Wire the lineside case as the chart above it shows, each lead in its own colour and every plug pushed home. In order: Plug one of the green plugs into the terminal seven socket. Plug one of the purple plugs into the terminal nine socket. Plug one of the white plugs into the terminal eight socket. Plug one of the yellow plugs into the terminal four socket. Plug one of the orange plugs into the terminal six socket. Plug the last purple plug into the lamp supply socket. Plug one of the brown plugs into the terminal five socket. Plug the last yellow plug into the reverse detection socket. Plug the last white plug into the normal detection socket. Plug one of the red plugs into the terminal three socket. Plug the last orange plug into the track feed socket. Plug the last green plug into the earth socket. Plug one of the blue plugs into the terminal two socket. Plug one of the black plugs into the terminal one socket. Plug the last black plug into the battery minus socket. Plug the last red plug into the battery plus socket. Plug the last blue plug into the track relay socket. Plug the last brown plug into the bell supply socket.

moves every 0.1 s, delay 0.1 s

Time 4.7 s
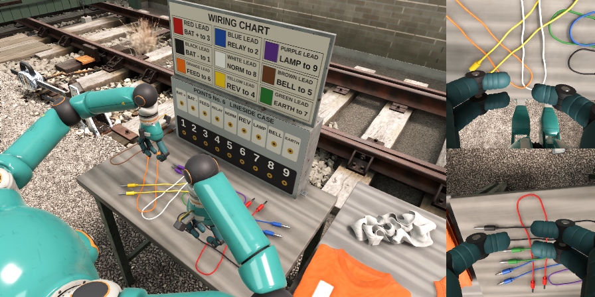C538 R493670378499600501423499564021t500481630i512518630m488518630e527639316 L448669458501600500577499436021t500520629i512482631m488482631e377634472

B558490509
B553491508
B545492506
B535494505
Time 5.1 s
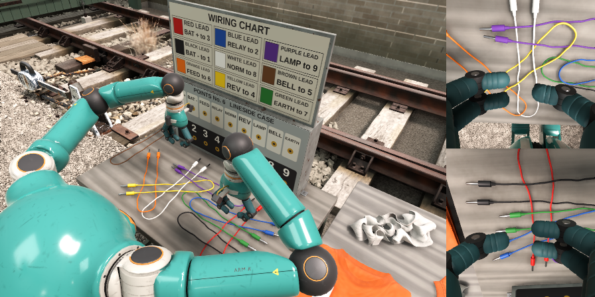C538 R511670397499600501422499562021t500480630i512518630m488518630e546639336 L464669476501600500578499438021t500520629i512481631m488481631e393634487

B524496504
B512498502
hold
hold
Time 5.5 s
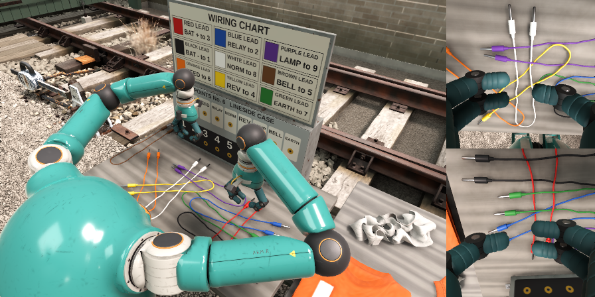C538 R516670402499600501421499562021t500480630i512518630m488518630e552639341 L468669481501600500579499438021t500520629i512481631m488481631e397634492

hold
hold
L501501501
hold
